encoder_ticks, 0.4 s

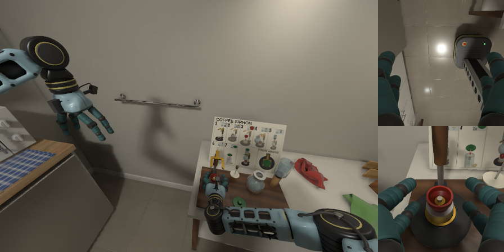R joints 61 21 -109 96 -15 -80 -159, 545 -36 895, 94 0 -34, 0 -100 0, 61, tips 19 -39 131, 19 39 131, -19 39 131, -19 -39 131. L joints 159 70 -135 97 113 -109 112, 403 407 1230, 0 0 -100, 0 -100 0, 112, tips 19 66 131, 19 -66 131, -19 -66 131, -19 66 131. Torso joints 755. Base. Camera 141 19 1474, 81 16 -56, 20 -98 0
2744,2283,806,3143,1875,1138,242,61,19,-39,131,19,39,131,-19,39,131,-19,-39,131,3862,2847,512,3151,3328,803,3322,112,19,66,131,19,-66,131,-19,-66,131,-19,66,131,755,0,0,2048

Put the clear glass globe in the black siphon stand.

2773,2488,733,3338,1793,1180,266,107,19,-62,131,19,62,131,-19,62,131,-19,-62,131,3862,2846,512,3151,3329,803,3322,112,19,66,131,19,-66,131,-19,-66,131,-19,66,131,755,0,0,2048
